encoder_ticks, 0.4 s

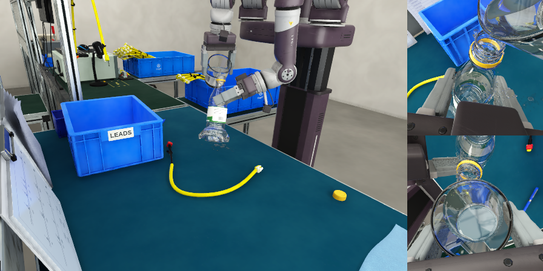R joints -36 62 -10 88 -5 47 149, 449 70 255, -5 -12 -99, 94 -34 -1, 81. L joints 13 54 46 90 -42 -70 -33, 490 141 172, 75 -48 -46, -65 -65 -38, 57. Torso joints 873. Camera 1021 817 425, -53 -75 -40, -83 56 3
1644,2755,1930,3045,1989,2584,3748,81,2191,2665,2566,3074,1568,1250,1672,57,873

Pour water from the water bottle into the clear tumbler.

1644,2754,1929,3044,1989,2586,3748,71,2191,2664,2567,3074,1568,1248,1669,45,873
